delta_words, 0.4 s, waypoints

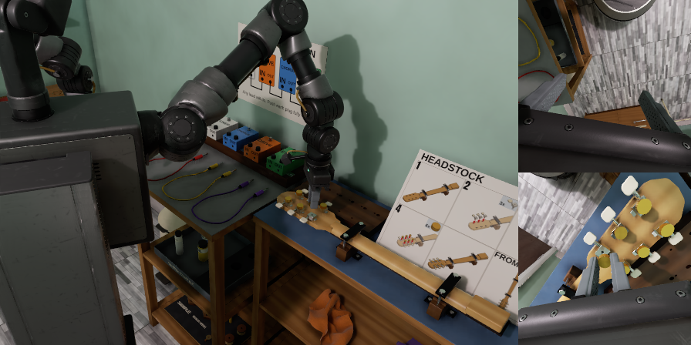R 176 707 985, 0 100 0, -12 0 99, 18. L -477 618 1103, 0 100 0, -94 0 -33, 110. Base. Camera 829, 2 53 85, 100 -3 0

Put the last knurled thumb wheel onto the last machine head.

R down 17 near 4 ccw 3 close 18 L right 0 B500500500
